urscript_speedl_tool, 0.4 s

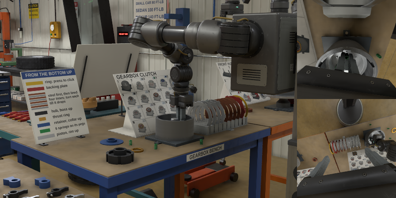R 366 -3 1868, 0 100 0, -71 0 -70, 110. L 139 380 1761, 0 100 0, 53 0 -85, 11. Camera 1268, 0 16 99, 100 0 0

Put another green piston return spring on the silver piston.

speedl(in_tool([0.000, 0.000, 0.000, 0.00, 0.00, 0.00]), a=5) # right
rq_move(0) # right
speedl(in_tool([0.000, -0.001, 0.043, 0.00, 0.00, 0.00]), a=5) # left
rq_move(255) # left
